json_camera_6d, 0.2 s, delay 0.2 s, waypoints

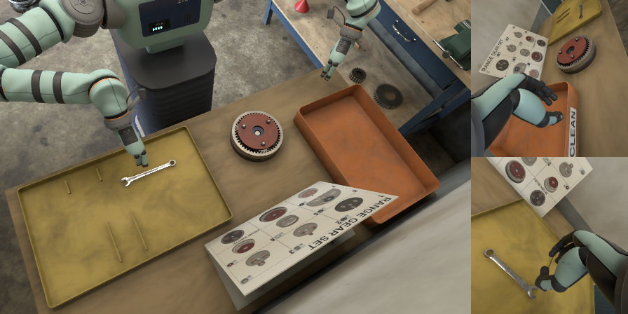R -254 -1 807, -12 42 90, 48 82 -32, 12, tips 14 22 90, 14 57 92, 5 37 62. L 292 -272 967, -11 42 90, 37 -82 43, 20, tips 12 -23 104, 20 -55 106, 6 -56 105. Base. Camera 890, 12 -42 -90
{"right": {"position": [-0.254, -0.001, 0.807], "rotation": [0.871, -0.389, 0.299, 0.475, 0.821, -0.315], "gripper": 0.012, "thumb": [0.014, 0.022, 0.090], "index": [0.014, 0.057, 0.092], "middle": [0.005, 0.037, 0.062]}, "left": {"position": [0.292, -0.272, 0.967], "rotation": [-0.921, -0.385, 0.065, 0.373, -0.821, 0.432], "gripper": 0.020, "thumb": [0.012, -0.023, 0.104], "index": [0.020, -0.055, 0.106], "middle": [0.006, -0.056, 0.105]}, "base": [0.000, 0.000, 0.000]}

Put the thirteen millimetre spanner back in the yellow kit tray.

{"done": true}
